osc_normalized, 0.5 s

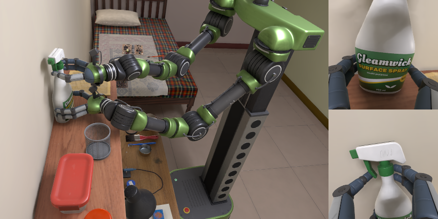R 868 200 806, 96 -27 0, -27 -96 -10, 42, tips 0 -31 145, 12 29 146, -12 29 146. L 868 193 660, 96 -26 -7, -26 -96 0, 98, tips 0 58 146, 12 -57 147, -12 -58 147. Camera 790 1001 1296, -28 -72 -63, -96 27 12

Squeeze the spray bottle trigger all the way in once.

[0.005, 0.028, 0.001, 0.000, 0.000, 0.000, 0.23, 0.000, -0.111, 0.025, 0.000, 0.095, 0.015, 0.000, 0.098, 0.015, 0.000, -0.001, 0.000, 0.000, 0.000, 0.000, -0.33, 0.000, 0.000, 0.000, 0.000, 0.000, 0.000, 0.000, 0.000, 0.000]
